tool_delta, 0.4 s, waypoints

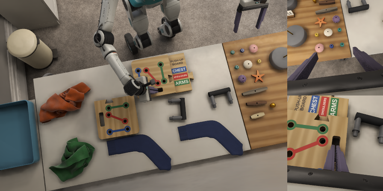R 63 1244 241, 47 87 11, 18 3 -98, 4. L 553 1122 565, 9 84 -53, -98 -1 -19, 114. Base. Camera 1282, 0 99 17, 100 0 0

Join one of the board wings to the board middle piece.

R493499513502500501526 L500500500 B500500500
